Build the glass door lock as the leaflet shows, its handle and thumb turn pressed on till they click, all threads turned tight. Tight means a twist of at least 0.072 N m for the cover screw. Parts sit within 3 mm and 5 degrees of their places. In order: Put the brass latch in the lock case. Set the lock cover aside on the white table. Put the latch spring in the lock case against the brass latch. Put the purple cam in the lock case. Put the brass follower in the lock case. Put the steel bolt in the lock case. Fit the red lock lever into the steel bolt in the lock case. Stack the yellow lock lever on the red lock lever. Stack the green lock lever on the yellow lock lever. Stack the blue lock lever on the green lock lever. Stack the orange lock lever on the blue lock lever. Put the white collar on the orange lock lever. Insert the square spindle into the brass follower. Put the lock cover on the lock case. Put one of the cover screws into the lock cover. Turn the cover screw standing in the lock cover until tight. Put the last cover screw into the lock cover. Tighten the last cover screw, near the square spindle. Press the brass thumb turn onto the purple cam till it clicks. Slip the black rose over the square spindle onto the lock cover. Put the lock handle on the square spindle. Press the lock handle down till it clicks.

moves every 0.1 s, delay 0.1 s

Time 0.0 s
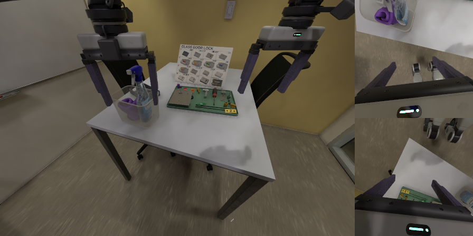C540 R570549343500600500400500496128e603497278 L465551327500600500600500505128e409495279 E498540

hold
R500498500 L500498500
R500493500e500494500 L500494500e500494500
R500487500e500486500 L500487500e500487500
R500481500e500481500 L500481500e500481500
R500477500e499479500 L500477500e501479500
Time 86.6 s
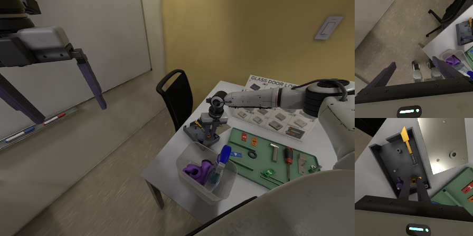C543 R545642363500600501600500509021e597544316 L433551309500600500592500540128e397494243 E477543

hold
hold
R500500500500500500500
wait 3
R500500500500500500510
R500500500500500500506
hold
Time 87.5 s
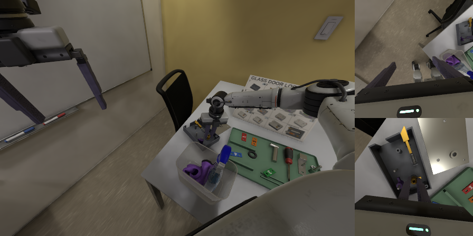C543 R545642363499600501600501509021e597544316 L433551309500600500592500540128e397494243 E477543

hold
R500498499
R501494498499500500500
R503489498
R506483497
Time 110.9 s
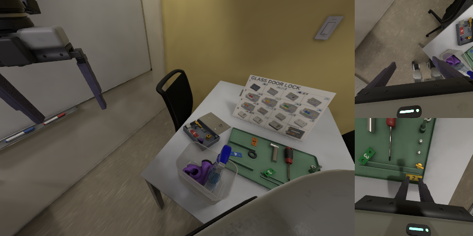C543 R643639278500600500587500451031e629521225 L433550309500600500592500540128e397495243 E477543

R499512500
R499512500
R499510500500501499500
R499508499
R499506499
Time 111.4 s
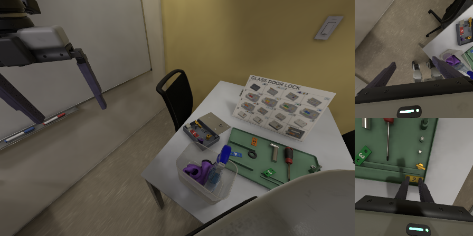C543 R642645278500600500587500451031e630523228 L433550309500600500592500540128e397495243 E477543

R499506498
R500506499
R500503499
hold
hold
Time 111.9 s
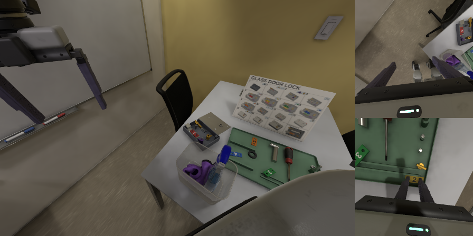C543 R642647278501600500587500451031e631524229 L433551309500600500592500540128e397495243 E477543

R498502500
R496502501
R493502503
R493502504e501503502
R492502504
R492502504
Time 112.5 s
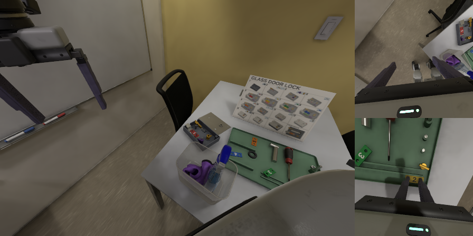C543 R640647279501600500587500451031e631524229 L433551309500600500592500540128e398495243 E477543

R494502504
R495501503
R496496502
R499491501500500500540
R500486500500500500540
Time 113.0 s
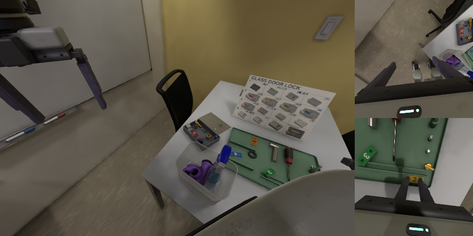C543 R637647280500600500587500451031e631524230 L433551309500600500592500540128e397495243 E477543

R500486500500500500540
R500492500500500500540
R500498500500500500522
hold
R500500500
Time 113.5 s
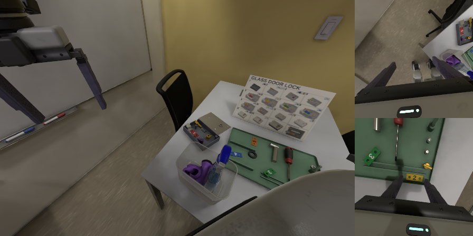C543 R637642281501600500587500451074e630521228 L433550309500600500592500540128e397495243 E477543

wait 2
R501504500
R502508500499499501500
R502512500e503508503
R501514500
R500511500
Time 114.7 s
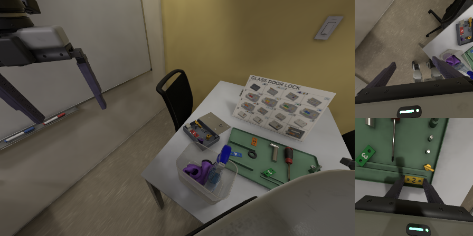C543 R637648280500600499587500451063e632525231 L433550309500600500592500540128e397495243 E477543

hold
R500499500
R500494500
R500488500
R500479500
R498472501
R490473508500501500500e495489491
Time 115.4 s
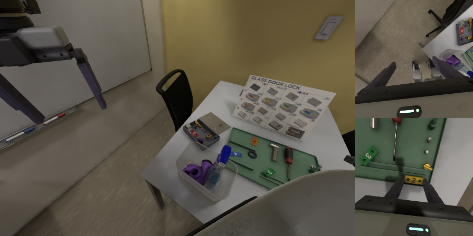C543 R637643281500600499587500451063e630522229 L433550309500600500592500540128e397494243 E477543

R480478517500503500500
R468487527500504500500
R458495534500505500500e509505527
R453498539500505500500e511512533
R452498540500506501500e510516538
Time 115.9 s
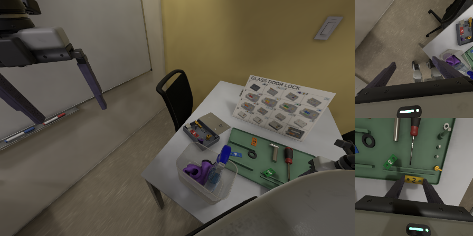C543 R624634291500600499584499446063e631519233 L433551309500600500592500540128e397495243 E477543

R452499540500506501500e508518542
R452499540501506500500
R451498539501506500500
R452498539500506501500
R452499540500506501500
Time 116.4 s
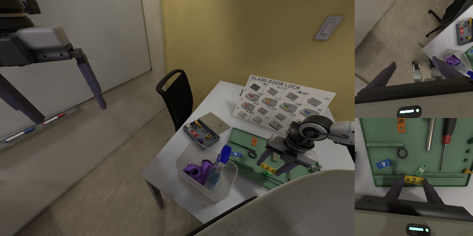C543 R598632313500600500578500438063e634529258 L433550309500600500592500540128e397495243 E477543

R452499540500506500500
R452498540501506500500
R452498540501506500500
R452498540501506500500
R452498540500505501500e467513548
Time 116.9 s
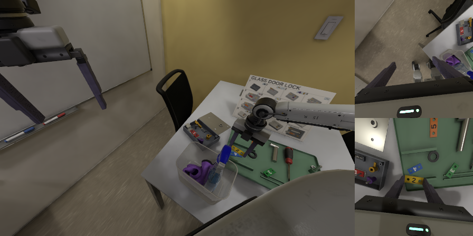C543 R571632334500600500571500429063e625541287 L433550309500600500592500540128e397494243 E477543

R452498540500505501500e463510545
R453498540501506500500
R452499539501506500500
R452499539501506500500
R454500537501505500500
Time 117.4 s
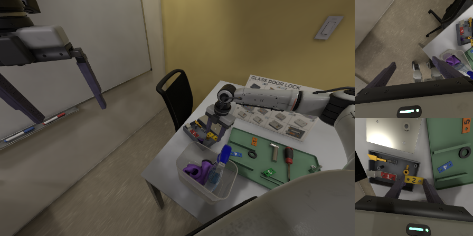C543 R545630356500600499563500422063e603547311 L433550309500600500592500540128e397494243 E477543

R459503534501504500500
R470510526501503500500
R482516516502502500500
R493516508
R499513502
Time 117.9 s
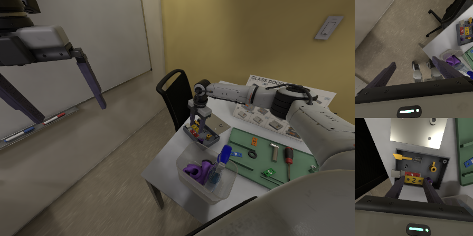C543 R526634371500600499557499418063e581552322 L433550309500600500592500540128e398494243 E477543

R501507500500500501500
hold
hold
hold
R500501500500500499500
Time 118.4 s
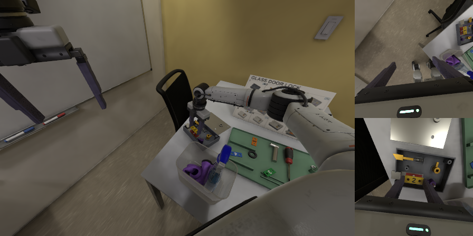C543 R526638372499600500556501417063e580553322 L433550309500600500592500540128e397494243 E477543

R500502500501501497500
R499503500501501497500
R499504500
R500505500
R500505500
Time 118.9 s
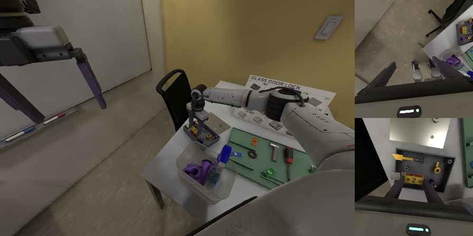C543 R526639372502600501556500417063e579554322 L433550309500600500592500540128e397494243 E477543

R500505500
R500505500
R500505500
R500505500
R500506500
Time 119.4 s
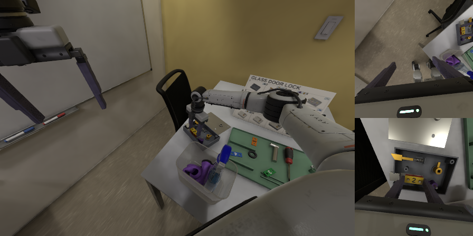C543 R526642372502600501556500417063e578555322 L433550309500600500592500540128e397494243 E477543

R500506500
R500505500
R500504500
hold
R500501500
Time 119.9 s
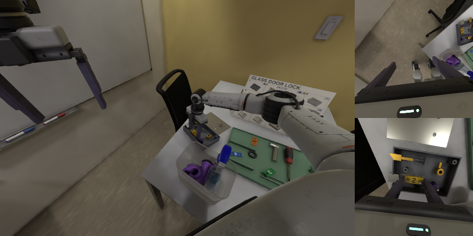C543 R526645372502600501556500417063e577556322 L433550309500600500592500540128e397494243 E477543

hold
hold
R500501500500500500510
R500501500500500500506
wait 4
R500497500
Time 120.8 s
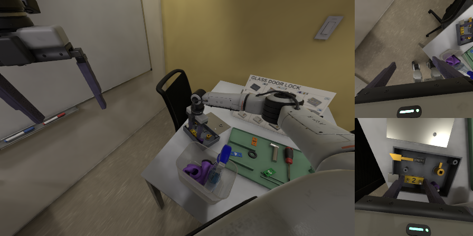C543 R526645372502600501556500417069e577556322 L433550309500600500592500540128e397494243 E477543

R500492500
R500485500
R500477500
R504473498
R510474493499500500500
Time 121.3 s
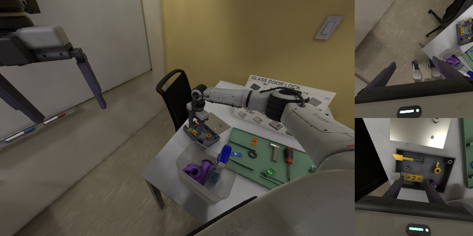C543 R526637372502600501556500417069e579554322 L433550309500600500592500540128e397494243 E477543

R519480486498501500467
R531489478498502501500
R540496472497503501500e544491479
R545500468497503501500e544492475
R546501466496503501500e543493471
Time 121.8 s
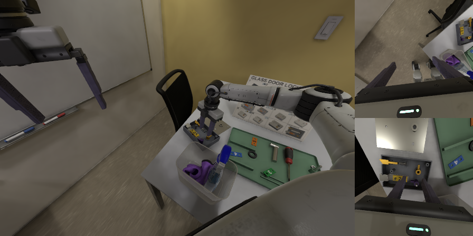C543 R541630361501600498553498415044e595549316 L433550309500600500592500540128e397495243 E477543

R547502466496503502500e542492467
R547501466497503502500e539489465
R547501466497503501500
R547501467496503501500
R547501467496503502500
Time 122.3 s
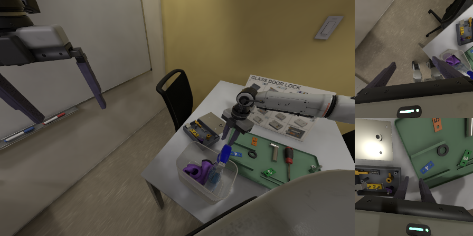C543 R567630343498600493548495412036e618543298 L433550309500600500592500540128e397494243 E477543

R547501466497503502500
R547501466497503502500
R547501466497503501500
R547502467497503501500
R544503468497503502500
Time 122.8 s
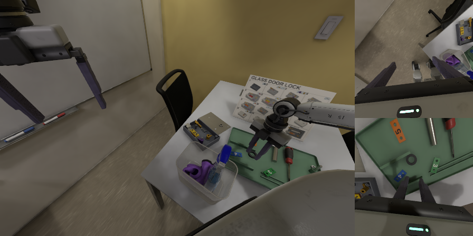C543 R593631324494599489543492410036e631536274 L433550309500600500592500540128e397494243 E477543

R541504471497502502500
R533509477498502501500
R522514485
R512515491
R505513497
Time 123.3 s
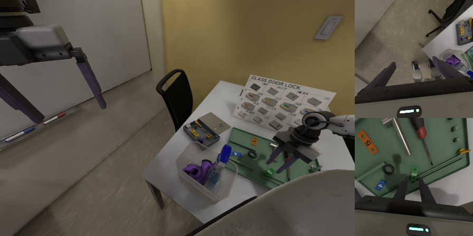C543 R610636312490598486540491409036e634529261 L433550309500600500592500540128e397494243 E477543

R501509500
hold
hold
hold
R500504501500501500500
R501508502
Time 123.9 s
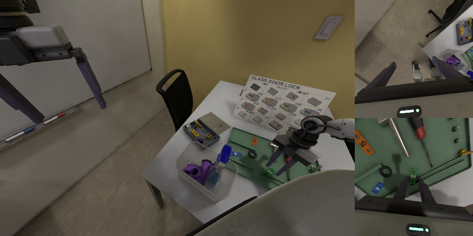C543 R611639312491599486540490409036e634530262 L433550309500600500592500540128e397494243 E477543

R501513502
R500515501
R499512499
R500507499
hold
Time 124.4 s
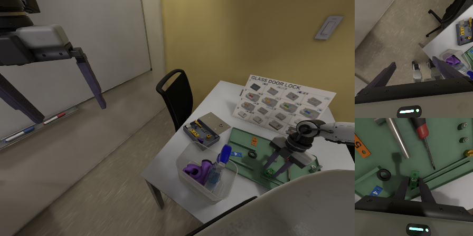C543 R611645312490598486539490409036e633531266 L433550309500600500592500540128e397494243 E477543

R500501500
R500500500501500500480
R500500500
hold
hold
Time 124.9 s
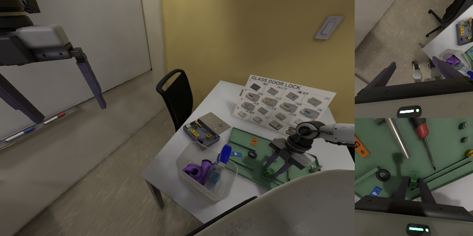C543 R611646312491599486539491409036e633531266 L433550309500600500592500540128e397494243 E477543

hold
hold
hold
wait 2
R500496500
R500491500
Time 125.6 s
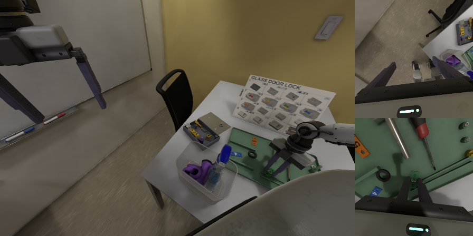C543 R611646312491599486539491409025e633531266 L433550309500600500592500540128e398494243 E477543

R500484500
R500479500e502498488
R500476500e502498486
R500477500e501497489
R500483500499500500500e501497491
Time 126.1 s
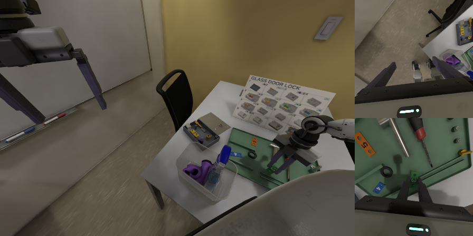C543 R611638312491599487539491408025e634530260 L433551309500600500592500540128e397495243 E477543

R500489500
R499494500
R500498500
hold
hold
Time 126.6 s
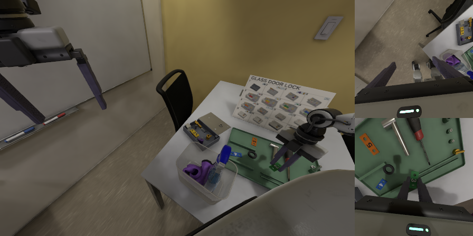C543 R611632312491599486539491409025e634529258 L433551309500600500592500540128e397495243 E477543

R493500505501496500500
R485500511501491499500
R474499519501484499500
R465499526502478499500
R458499530503475499500
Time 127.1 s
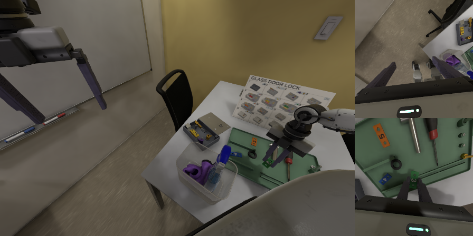C543 R603632318494599486555492417025e633531264 L433551309500600500592500540128e397495243 E477543

R455499532503473500500
R453499533503472500500
R453499534503472500500
R454498535503472501500
R453498534503472501500
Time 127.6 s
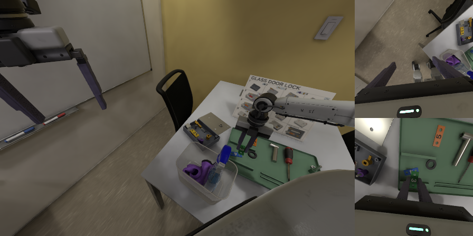C543 R578631336501599490589494455025e625540287 L433551309500600500592500540128e397495243 E477543

R453499533503472501500e470512539
R453499534504472501500e466509538
R453498535504472502500e464508535
R453499534503472502500e462508532
R453499534503472502500e461505529
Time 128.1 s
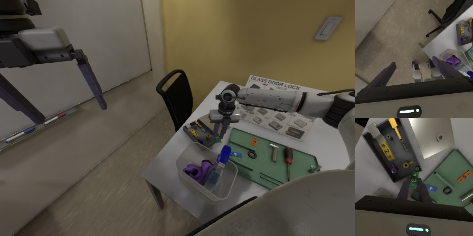C543 R552631354503600496600497506025e608547308 L433551309500600500592500540128e397495243 E477543

R453499533503472502500e459504526
R456501530502474503500e459506522
R462504526502477503500
R474511518502484502500
R485516511501491501500
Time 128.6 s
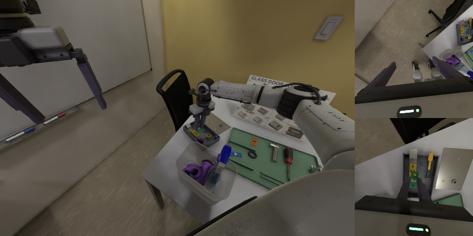C543 R529632370500600499586500551025e586550321 L433551309500600500592500540128e397494243 E477543

R494516505
R499511501501499500500
R501506500
hold
hold
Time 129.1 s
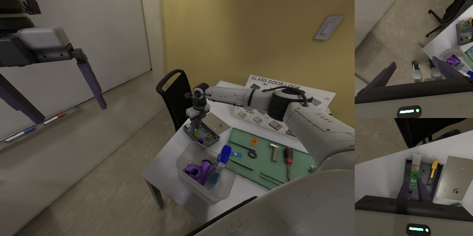C543 R526638372500600500583500556025e580553322 L433551309500600500592500540128e397495243 E477543

hold
R500500500499500500500
R499501500499501499500
R498503500
R499505500
R500505500
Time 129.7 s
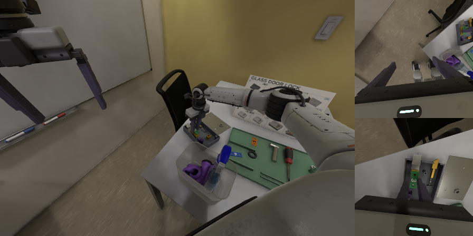C543 R526639372501600499583500555025e579553322 L433551309500600500592500540128e397495243 E477543

R500505500
R500505500
R500505500
R500505500
R500505500
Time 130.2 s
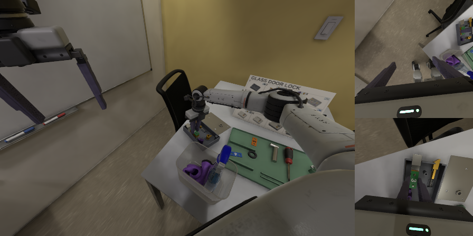C543 R526641372501600499583500555025e578555322 L433551309500600500592500540128e397495243 E477543

R500505500
R500504500
R500503500
hold
hold
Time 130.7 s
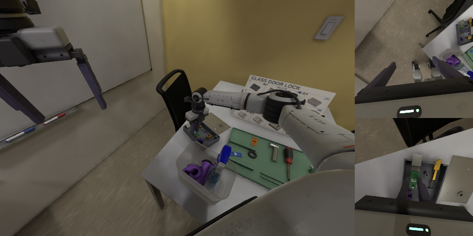C543 R526644372501600499583500555025e578556322 L433551309500600500592500540128e397495243 E477543

R500500500500500500510
R500500500500500500506
hold
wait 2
R500495500
R500489500
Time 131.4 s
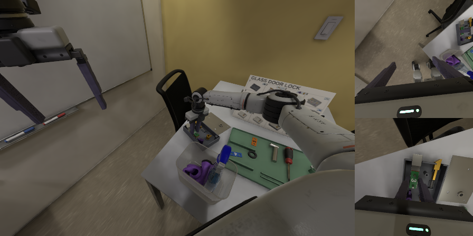C543 R526644372501600499583500555031e578556322 L433551309500600500592500540128e397495243 E477543

R501480499
R503474498500499500505
R512475493500495500500
R522480486500490500500
R534489477499485500500
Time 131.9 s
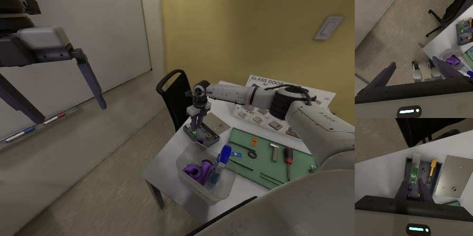C543 R528633370500600500581500558031e583551322 L433551309500600500592500540128e397495243 E477543

R543496471499481500500
R549500468500479500500
R550500467500479501500
R550501466499479500500
R549501467499478500500
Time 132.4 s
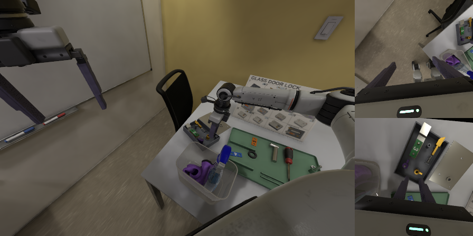C543 R551630355500600501557499582036e608547308 L433551309500600500592500540128e397495243 E477543

R549501467499479500500
R546503469499480500500
R537509475499484500500
R525515483499489500500
R513521492500494500500
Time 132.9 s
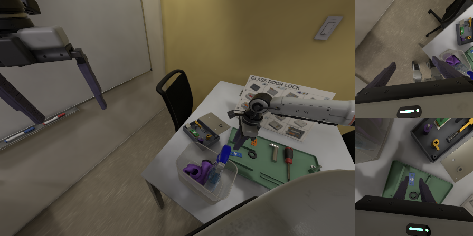C543 R576632339499600500523500597036e625540287 L433551309500600500592500540128e397495244 E477543

R505524497
R501520500
R500513500
R500506500
hold
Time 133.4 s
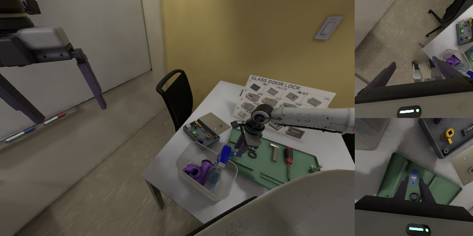C543 R579642337499600500518500598036e625541287 L433551309500600500592500540128e397495243 E477543

hold
R500503500
R499507501
R499511501500500499500
R500511500
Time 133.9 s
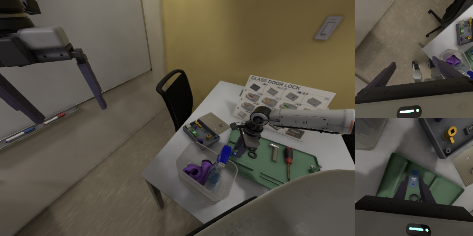C543 R579645337500600500518500598036e625542288 L433551309500600500592500540128e397495243 E477543

R500509500
R500506500500500500480
hold
hold
hold
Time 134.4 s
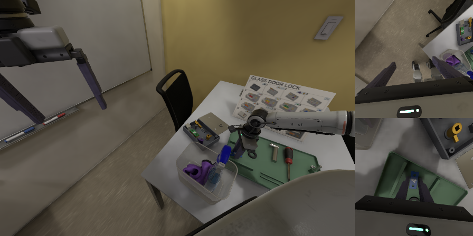C543 R579648337500600500518500598025e624543289 L433551309500600500592500540128e397495243 E477543

R500499500
R500495500
R500488500
R500479500
R500473501
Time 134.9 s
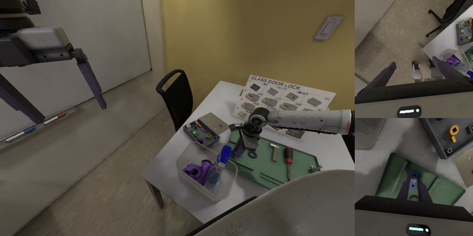C543 R579645337500600500518500598025e624543289 L433551309500600500592500540128e397495243 E477543

R497470502500497500500
R494471504500492500500
R486479509500482500500
R478488515499472500500
R471495520500463500500e483508528
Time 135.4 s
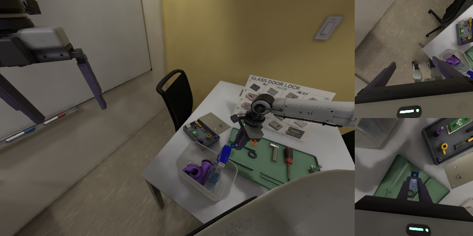C543 R575631340500600500498500600025e625540287 L433551309500600500592500540128e397495244 E477543

R467498522500458500500e480505530
R465499523501456500500e477506530
R465500523501456500500
R465501523500455500500
R465500523500455501500
